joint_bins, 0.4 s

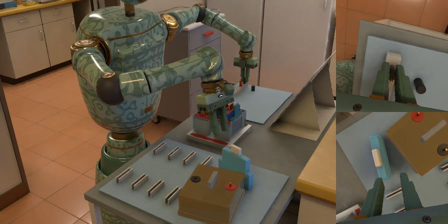R joints 97 36 -78 90 -145 116 29, 599 -209 190, 23 -7 -97, -28 -96 1, 27. L joints 70 98 -83 101 112 -79 -65, 346 567 46, 0 0 -100, 100 -1 0, 11. Torso joints 261. Base. Camera 1043 -1094 725, -53 73 -43, 82 57 -5

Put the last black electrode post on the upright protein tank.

128 128 128 128 128 128 128 63 156 134 125 137 140 97 142 0 128 128 128 128
